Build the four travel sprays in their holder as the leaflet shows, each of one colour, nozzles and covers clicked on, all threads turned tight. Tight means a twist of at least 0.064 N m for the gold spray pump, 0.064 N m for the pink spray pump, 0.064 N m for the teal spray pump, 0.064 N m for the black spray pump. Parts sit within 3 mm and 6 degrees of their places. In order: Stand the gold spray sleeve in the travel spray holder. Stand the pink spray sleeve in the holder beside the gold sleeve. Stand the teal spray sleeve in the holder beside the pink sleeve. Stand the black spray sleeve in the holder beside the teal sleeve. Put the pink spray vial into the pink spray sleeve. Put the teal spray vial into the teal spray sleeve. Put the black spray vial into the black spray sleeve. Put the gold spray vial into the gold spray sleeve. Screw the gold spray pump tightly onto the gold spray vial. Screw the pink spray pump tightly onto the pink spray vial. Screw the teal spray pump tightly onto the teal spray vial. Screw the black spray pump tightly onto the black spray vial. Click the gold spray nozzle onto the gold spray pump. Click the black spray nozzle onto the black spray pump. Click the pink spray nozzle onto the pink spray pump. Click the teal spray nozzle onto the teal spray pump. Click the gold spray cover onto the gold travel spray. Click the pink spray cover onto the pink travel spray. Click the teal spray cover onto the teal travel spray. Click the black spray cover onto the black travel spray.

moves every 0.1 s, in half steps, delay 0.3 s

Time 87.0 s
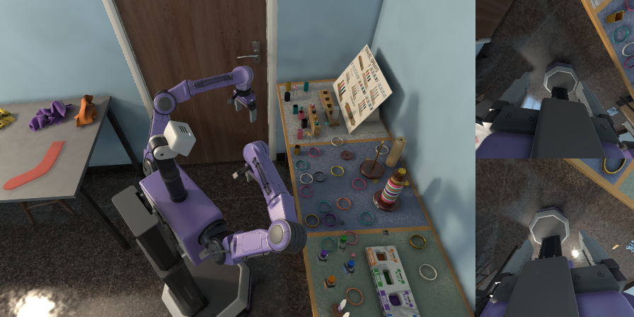C550 R502772438500600500563500422094e521717356 L492753528500600500563500422094e412707505

hold
R500496500 L500496500
R500484500e500484500 L500484500e500484500
R500468500e500468500 L500468500e500468500
R500450500e500452500 L500450500e500452500
R498438499e496444498 L498438499e501446498
R498434499e496442498 L500434500e502444496
R500440500e498442499 L500438500e501444498
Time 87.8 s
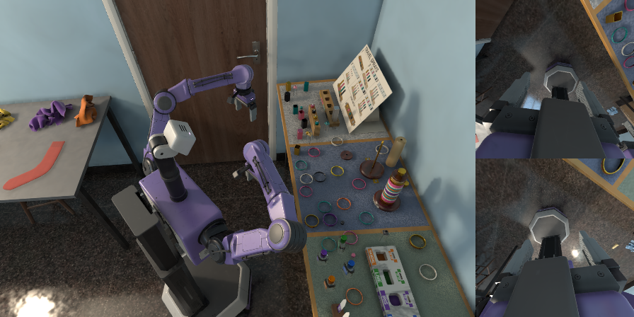C550 R502769438500600500563500422094e521713356 L492750528500600500563500422094e412703505

R500442500e500444500 L500442500e501444498
R500446500e500444500 L500446500e500446500
R500446500e500446500 L500446500e500446500
R500446500e500446500 L500446500e500446500
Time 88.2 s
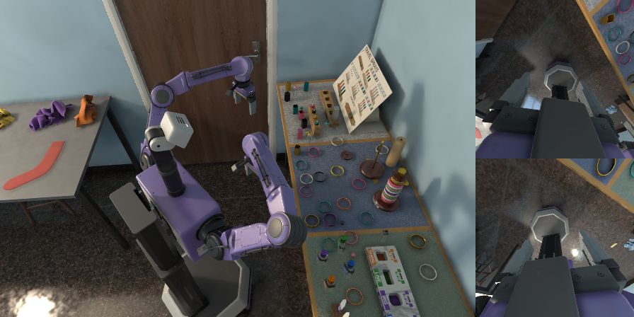C550 R502758438500600500563500422094e521703356 L492740528500600500563500422094e412693504

R500448500e500446500 L500448500e500446500
R500448500e502448501 L500450500e499446502
R500456500e504450500 L500458500e496446503
R500470500e504462500 L500470500e496458503
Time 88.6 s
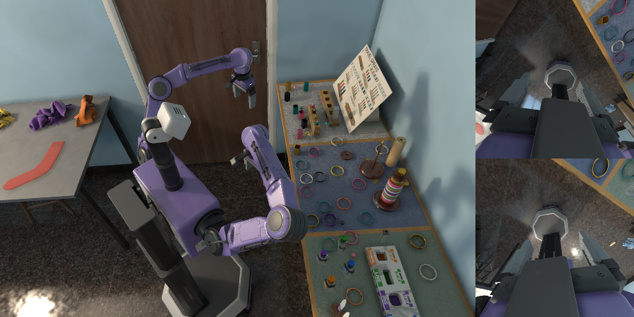C550 R502749438500600500563500422094e521694356 L492731528500600500563500422094e412684504

hold
hold
hold
hold
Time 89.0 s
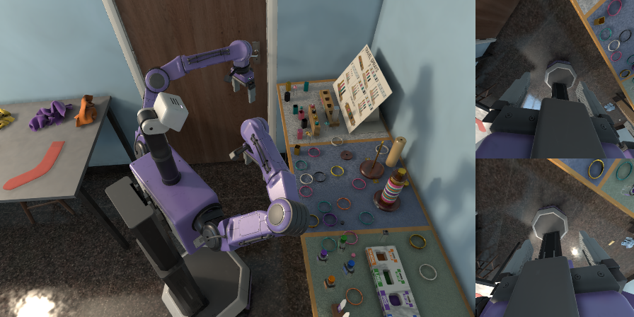C550 R502743438500600500563500422094e521688356 L492724528500600500563500422094e412678505

hold
hold
L498498486
L495500469
L493500441
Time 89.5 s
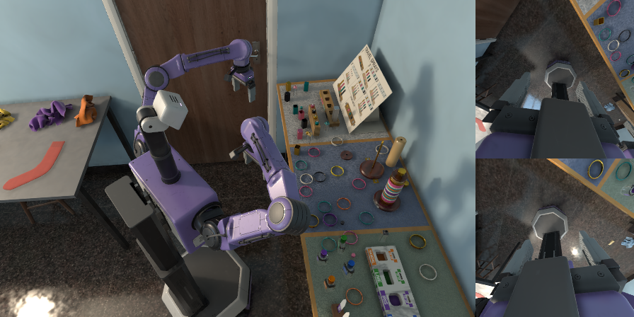C550 R502742438500600500563500422094e521687356 L492724528500600500563500422094e412677505

L489498422
L490498422
L492498438
L495500464
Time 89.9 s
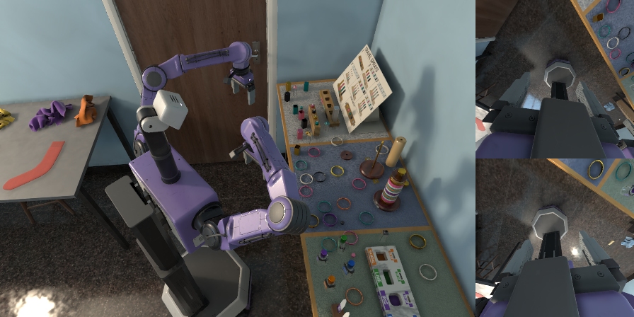C550 R502742438500600500563500422094e521687356 L492724522500600500563500422094e410675503

hold
hold
hold
hold
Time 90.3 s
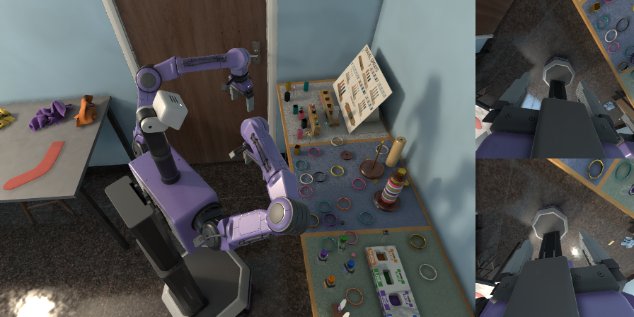C550 R502742438500600500563500422094e521687356 L490724512500600500563500422094e407672499

hold
B504500505
B511500514
B521500526
B529501537
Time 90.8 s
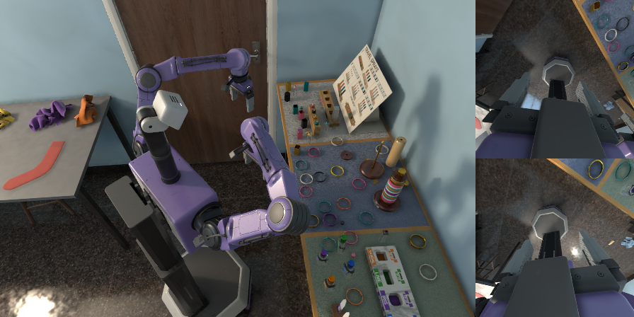C550 R502742438500600500563500422094e521687356 L490724512500600500563500422094e407672499

L503504508 B537502547
B544502555
R498500504 B551503561
R498500504 B556503569
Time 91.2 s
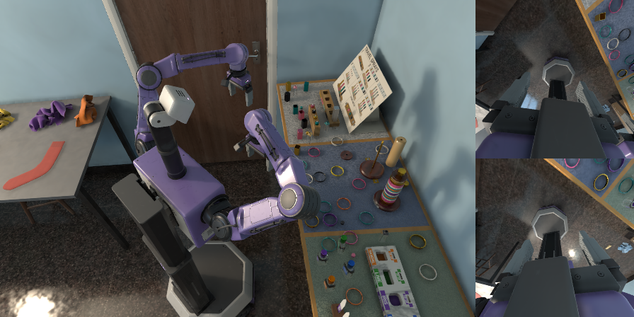C550 R507742454500600500571500429094e534687375 L488724526500600500570500429094e407672505

B560504576
L497502505 B564505579
B567505583
B568505583
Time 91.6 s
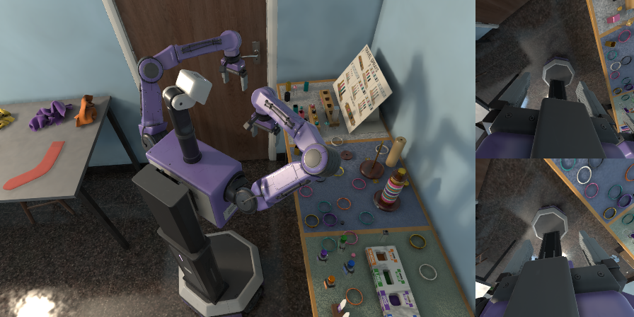C550 R513742481500600500581500441094e550687402 L482724549500600500581500441094e405672513

B568505584
B568506584
B566505581
B562505576
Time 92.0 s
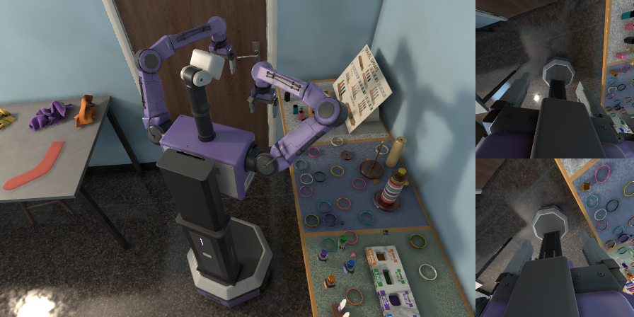C550 R512742521500600500593500462094e567687452 L465724581500600500592500462094e400672527

B558504570
B553504565
B547503557
L502498496 B540503549
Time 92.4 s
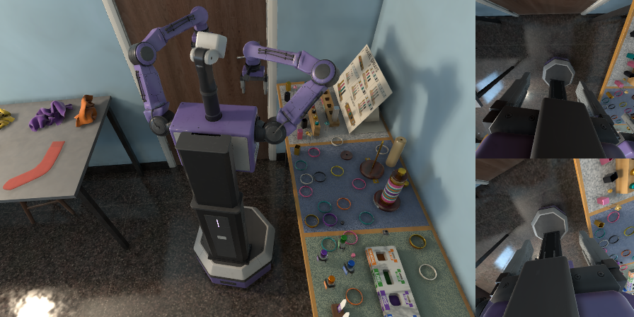C550 R502743560500600500599500485094e571687505 L443724606500600500599500484094e392672539

B532502538
B524502528
R503498495 B515501517
B507501508
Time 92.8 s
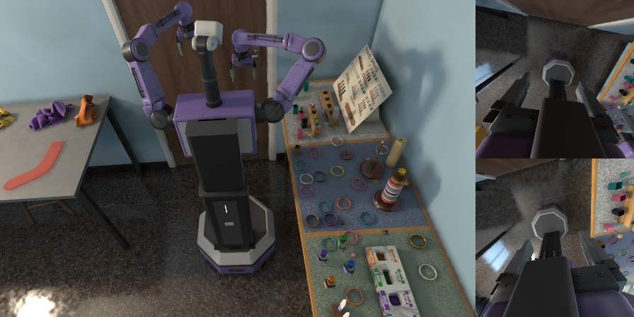C550 R490743584500600500600500501094e567687544 L424724621500600500600500501094e384672546

R504498495 L504496495 B501501500
B500501494
B500501486
B500501478
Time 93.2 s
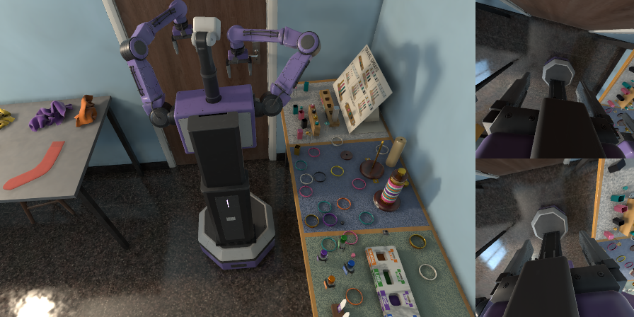C550 R487742591500600500600500505094e564687557 L420724625500600500600500504094e382672549

B500501470
R503500499 L502500501 B500501464
L503500499 B500501457
L503500499 B500501450
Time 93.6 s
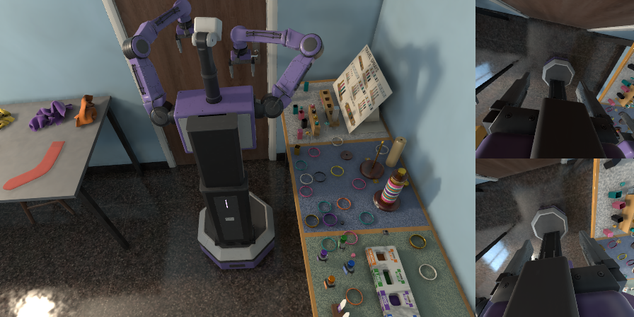C550 R492742589500600500600500499094e567687551 L427724627500600500600500498094e385672554

B500501444
B500501439
B500501434
R501500498 B500501429
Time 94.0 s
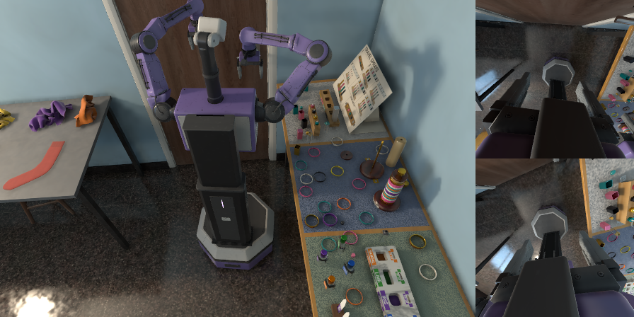C550 R502742584500600500599500487094e571687540 L442724629500600500599500487094e390672561

B501501424
L503498499 B501501421
B501501418
B500501415
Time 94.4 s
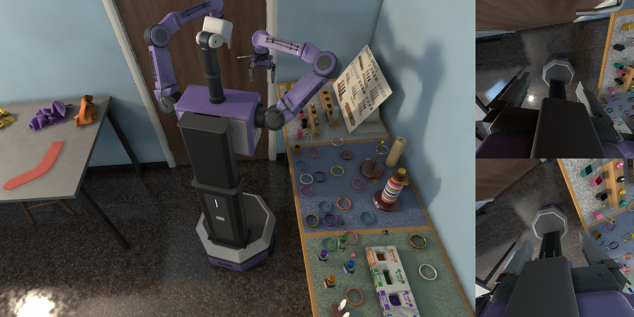C550 R518742573500600500594500466094e577687512 L470724630500600500594500465094e406672576

B501501413
L499500497 B501501411
B501501411
R500500500 B501501410
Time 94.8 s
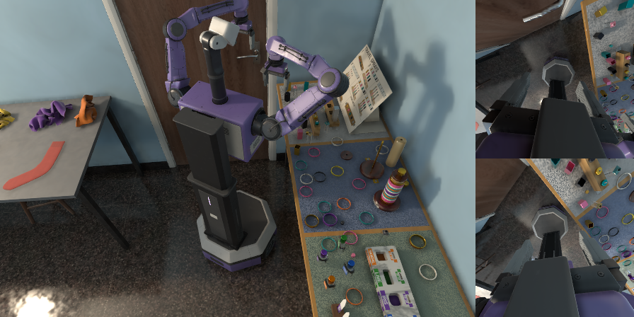C550 R533742557500600500583500444094e575687484 L500724624500600500583500444094e425672587

B501502411
B501502411
B501502412
B501502415
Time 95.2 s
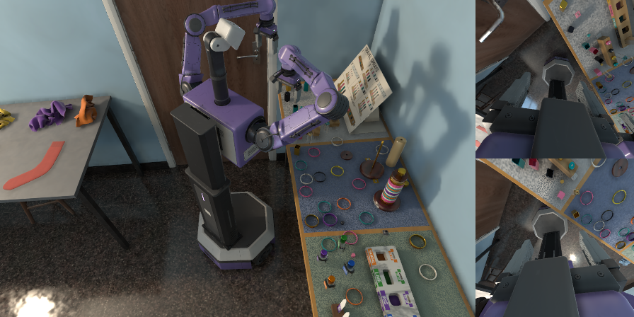C550 R544742537500600500566500425094e566687455 L529724610500600500566500425094e447672593

B501502417
B502502421
B502502424
B501502428
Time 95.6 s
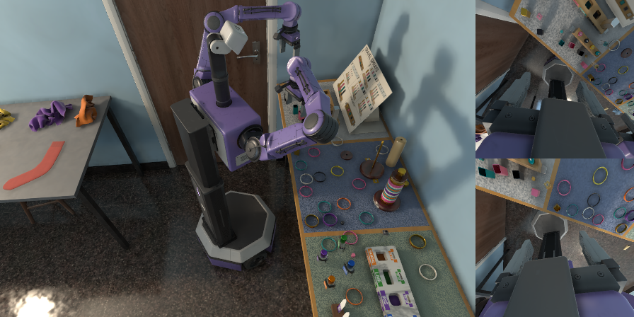C550 R549742517500600500548500412094e555687436 L550724592500600500548500412094e464672594

B501502432
B501502439
B501502443
B501502449
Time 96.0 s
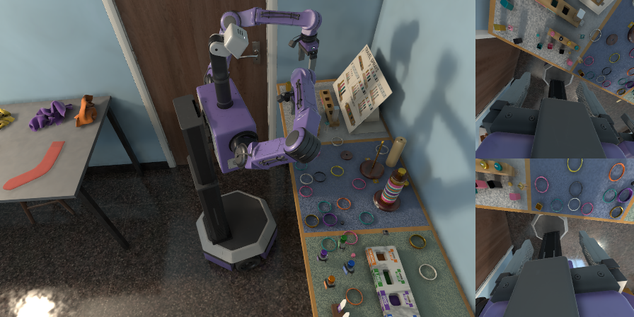C550 R550742498500600500529500404094e538687417 L567724571500600500528500404094e483672591

L499500502 B501502456
B501502462
L498500504 B500502468
R499500502 B500502475
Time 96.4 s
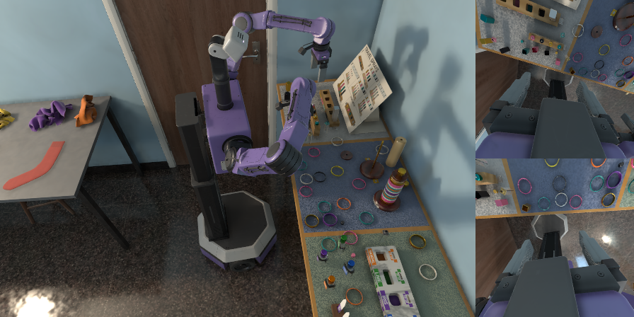C550 R548742483500600500512500401094e520687404 L577724552500600500511500401094e500672585

B500502483
R500500504 B501502491
L501500503
L501500503
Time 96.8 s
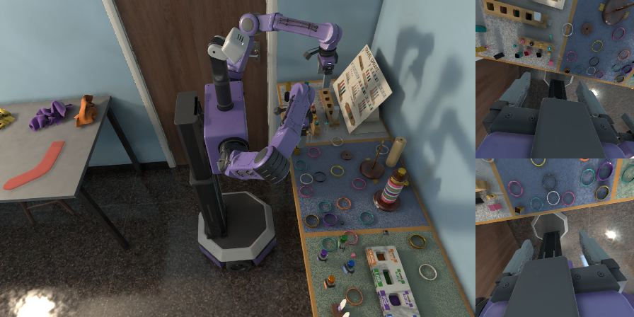C550 R546742477500600500505500400094e513687400 L580724544500600500504500400094e505672582

hold
hold
R503500495 L487516490500506500500 B500500500
R508500488 L474538476500514500460
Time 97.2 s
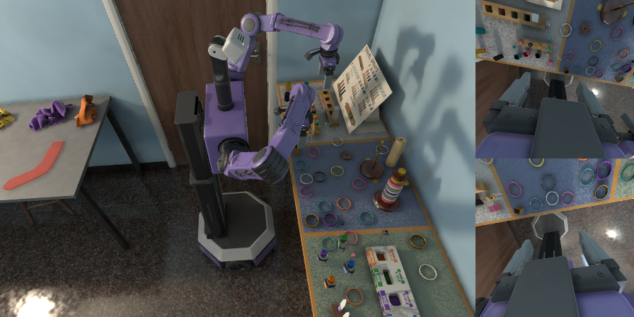C550 R546742477500600500504500400094e512687400 L581724543500600500503500400094e507672582

R519500478 L445574452500528500460
R526498468 L421600429500540500460e493506528
R534498456 L398618412500550500484e507512532
R541498446 L391624404500556500500e519514520
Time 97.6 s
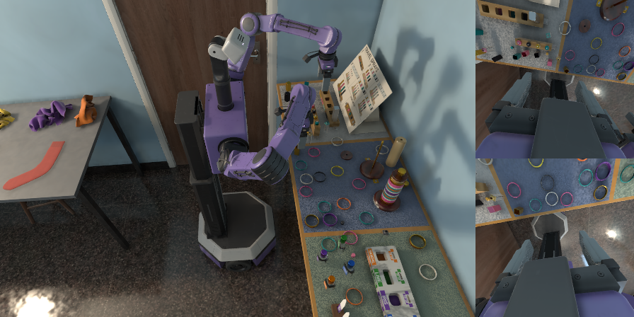C550 R547743475500600500503500400094e512688399 L578729540500600500496500400058e506672583

R548498441 L400626413500552500500e526512501
R553498435 L417628427500544500500
R555498431 L444630454499528502500
R558498430 L468630474499516502500
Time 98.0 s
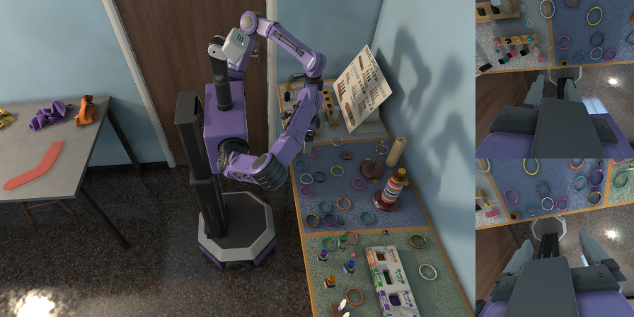C550 R552742468500600500504500400094e511690396 L563746527500600501471501404042e506673586

R558498430e500528478 L487630490e552526474
R557498432e502528481 L496628498e556530471
R553498435 L500626500498500499500e555530464
R550498437 L500622500e547526452
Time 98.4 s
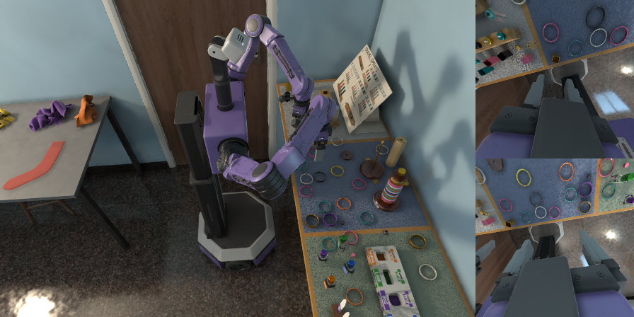C550 R561742457500600500504500400094e510695391 L553768519500600501456501410042e512675582

R542498445 L500608500
R535498455 L499592502
R527498466 L501566503
R519498478 L501544503
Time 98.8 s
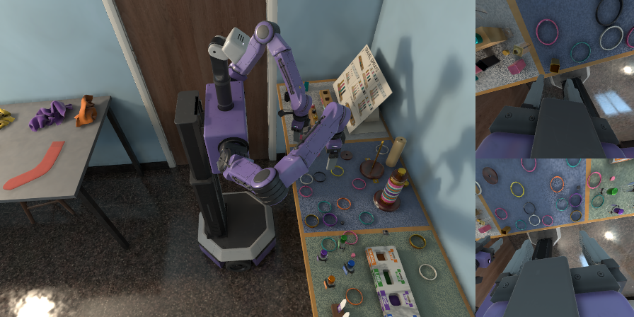C550 R571742445500600500504500400094e511699388 L553791518500600500455500411042e523681574

R510500487 L502522501
L500510500
hold
hold
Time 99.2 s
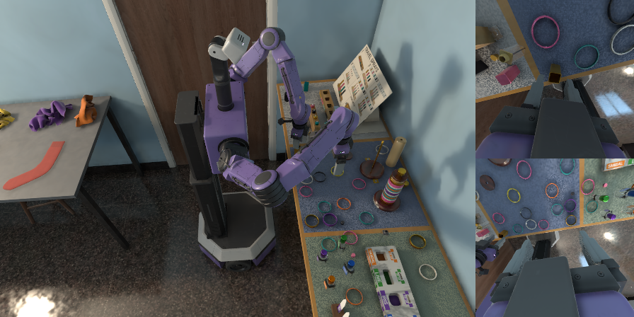C550 R575741440500600500504500400094e511700388 L553800519500600500456500410042e526684569

hold
L500522500
L500542500
L500546500500498500500
L500534500
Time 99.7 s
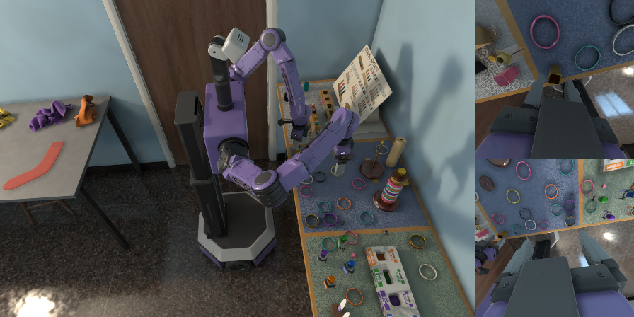C550 R575741440500600500504500400094e511700388 L553801519500600500456500410042e527684569

hold
L500508500500500500460
L500502500500500500460
L500500500500500500460
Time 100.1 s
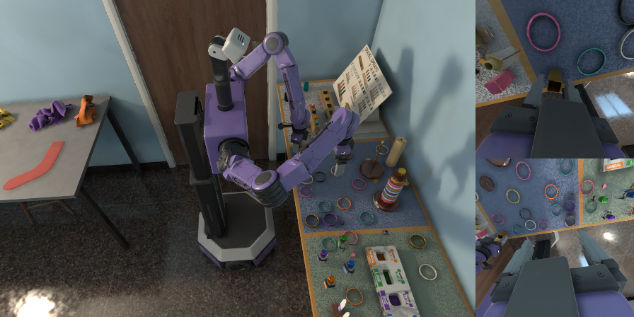C550 R575741440500600500504500400094e511700388 L554807518500600500456500410042e529687566

hold
L500496500
L499478502
L501450507e481482535
L513414528500496500500e464468567
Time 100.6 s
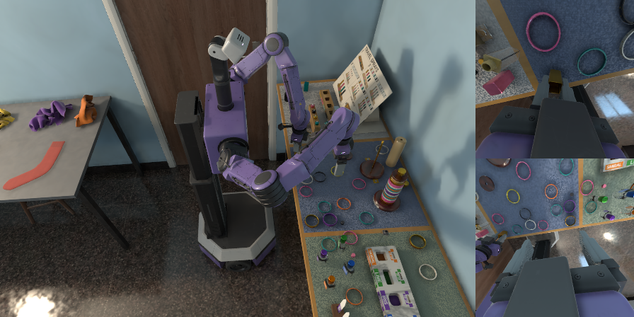C550 R575741440500600500504500400094e511700388 L554808518500600500456500410024e530687565

L529386556500494500500e447464597
L548376594500488500500e436468616
L561382624500486500500e432480620
L571412644502482501500e442498612
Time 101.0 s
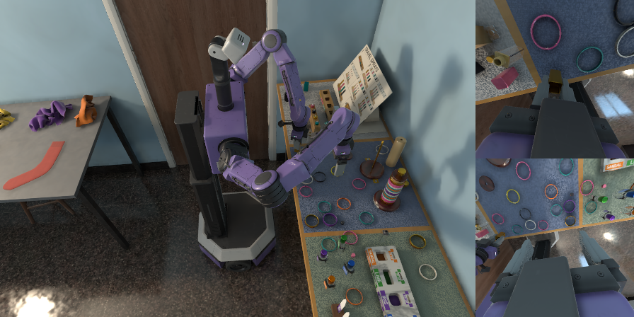C550 R575741440500600500504500400094e511700388 L554801520500600500457500410024e527684570

L576446651502482501500
L577476654502480501500
L579492655502480501500
L578498657502480501500e492536563
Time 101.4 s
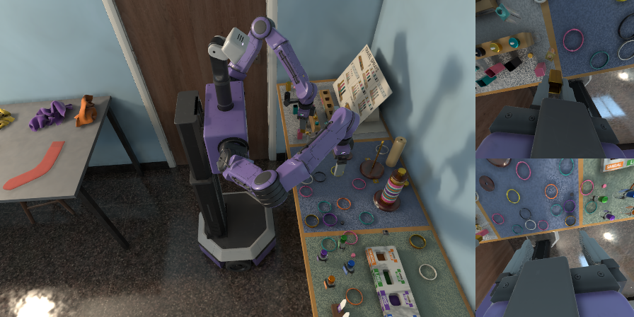C550 R575741440500600500504500400094e511700387 L563782537501600499463500407024e516680589

L578500657502482501500e499540557
L577502659502482501500e505544549
L577502659503482499500e512542539
L578502657503480499500e519544531
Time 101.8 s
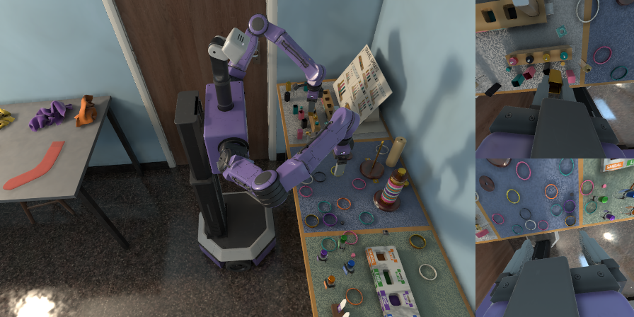C550 R575741440500600500504500400094e511701388 L576779562500600500474500403024e513685602

L578502657501480498500
R500500500 L580502658501480498500
L578510657501480498500
L575538651503482499500
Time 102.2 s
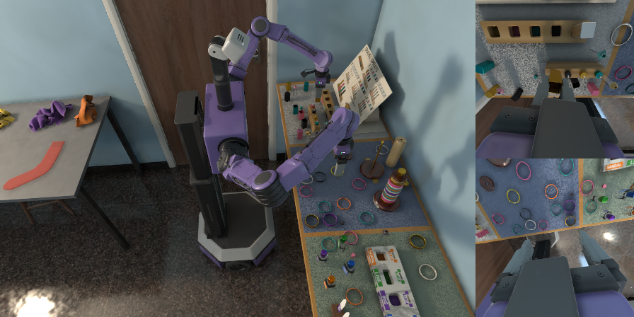C550 R575741440500600500504500400094e511700387 L589779588499600500484500401024e514692609

L568568636503484499500
L551590602503488499500
L534594567
L519578535504496497500
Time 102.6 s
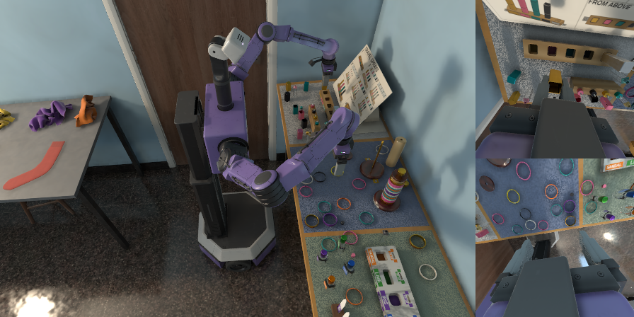C550 R575741440500600500504500400094e511700388 L603782616499600499497499400024e525706610

L508554515
L503528504
hold
hold
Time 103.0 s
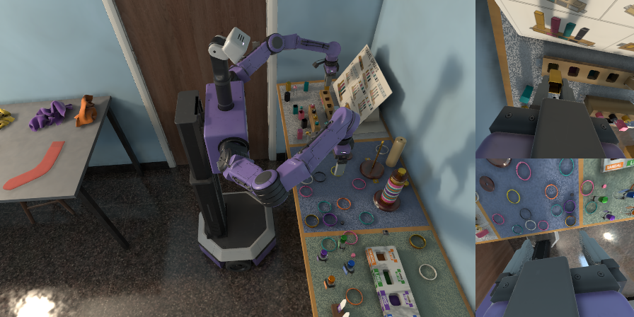C550 R575741440500600500504500400094e511700388 L609795627499600500501500400024e530715609

L500502500
hold
hold
L497504501500500500506
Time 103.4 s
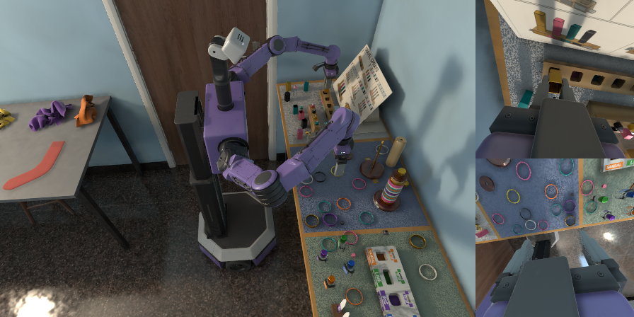C550 R575741440500600500504500400094e511700388 L609799627500600501501501400024e531717609

L496510503
L496524503
L499534502e505522504
L500538500
L500536500
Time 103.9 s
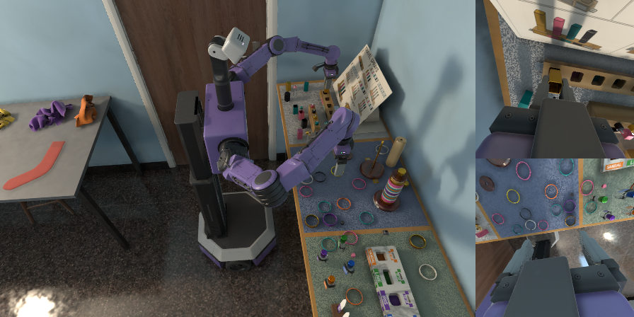C550 R575741440500600500504500400094e511700388 L609799627500600501501501400025e531717609

L500524500
hold
hold
hold
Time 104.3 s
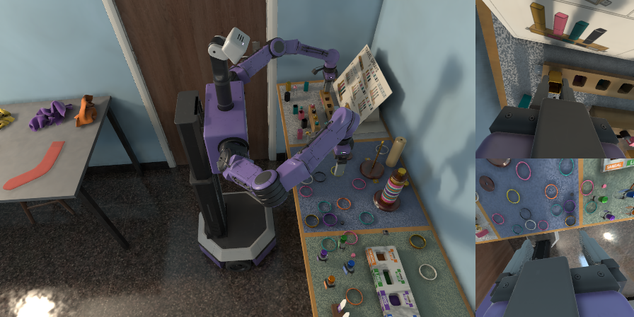C550 R575741440500600500504500400094e511700388 L609805628500600500501500400025e532720610

hold
L500500500499500502511
hold
hold
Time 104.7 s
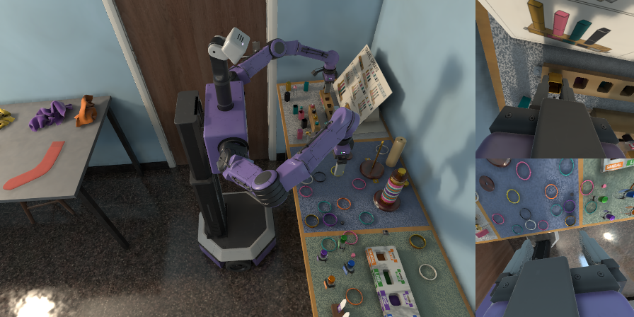C550 R575741440500600500504500400094e511700388 L609806627500600501501501400025e532721610

hold
L498488499
L500466500
L495432496501498498500
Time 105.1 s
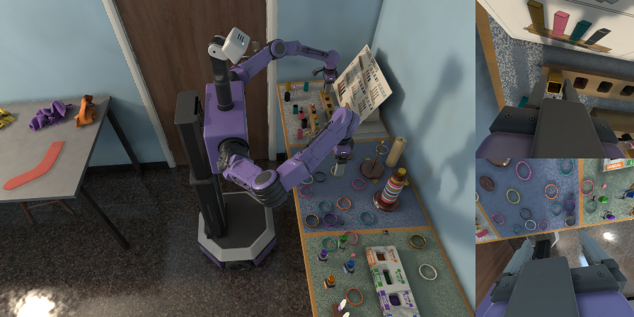C550 R575741440500600500504500400094e511700388 L609807627500600500501500400036e532722609

L488398488501496498500
L467390467500492500506
L441406439500488500500e433406519
L415436409499482502500e419406521
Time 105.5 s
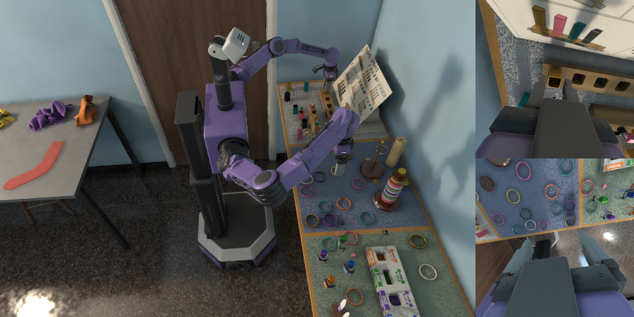C550 R575741440500600500504500400094e511700388 L609800627500600500502500400036e531719610

L396468389499478502500
L387488378499476502500
L383498374499476502500
L383512374499474502500e440436482
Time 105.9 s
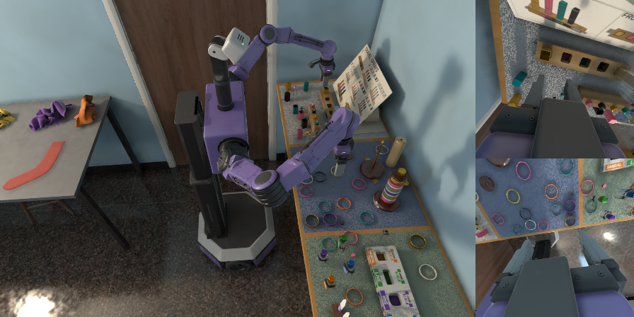C550 R575741440500600500504500400094e511700388 L597785614501600501511501401042e518700613

L385532374497474501500
L398558389497478501500
L420578416497484501500
L448580446499490502500
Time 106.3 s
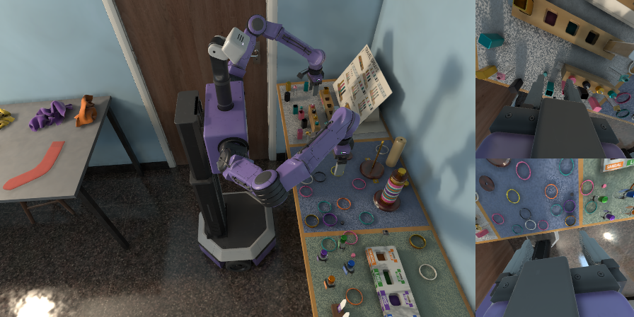C550 R575741440500600500504500400094e511700388 L580785596501600501523501403042e509691612

L473566472
L488542488
hold
hold
